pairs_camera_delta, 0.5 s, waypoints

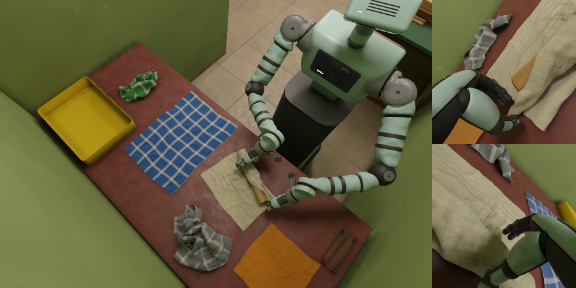R 150 95 1199, -2 41 91, -93 33 -17, 78, tips 13 -6 105, 18 85 105, 4 84 105. L 255 270 1128, -1 40 92, 89 -41 19, 22, tips 13 -22 104, 18 -57 106, 3 -57 105. Base. Camera 1178, 1 -40 -91

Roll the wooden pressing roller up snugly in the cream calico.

R: position x=+0 y=+6 z=+14 rotation rx=+0.0 ry=-0.2 rz=-0.6 grip=-1 thumb thumb_x=+0 thumb_y=+0 thumb_z=-1 index index_x=+0 index_y=+0 index_z=+0 middle middle_x=+0 middle_y=+0 middle_z=+0 | L: position x=+0 y=+4 z=+10 rotation rx=+0.0 ry=-0.1 rz=+0.0 grip=+1 thumb thumb_x=-1 thumb_y=+0 thumb_z=+0 index index_x=+0 index_y=+0 index_z=+0 middle middle_x=+0 middle_y=+0 middle_z=+0 | base forward=+0 left=+0 turn_left=+0.0
